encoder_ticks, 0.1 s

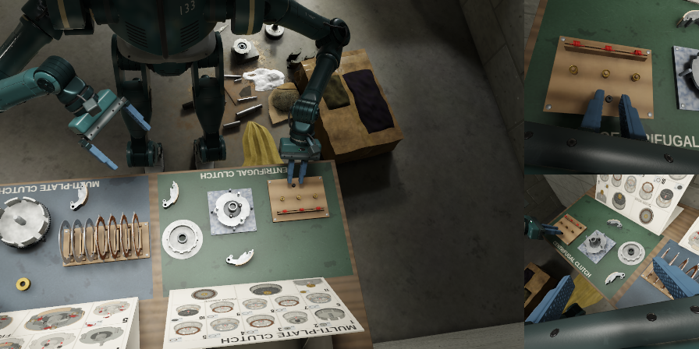R joints 59 46 -35 133 -105 83 21, 418 -95 1108, 47 58 -67, 78 -63 1, 110. L joints -8 59 -4 124 -139 61 27, 444 340 866, 63 -8 -77, -12 -99 1, 22. Torso joints 390. Base. Camera 870 35 2036, -35 17 -92, 13 98 13
2720,2571,1649,3556,852,2987,2284,110,1953,2719,2006,3455,465,2739,2359,22,390,0,0,2048

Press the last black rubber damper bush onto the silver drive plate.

2720,2571,1649,3556,852,2987,2284,110,1952,2719,2007,3455,465,2740,2360,22,390,0,0,2048
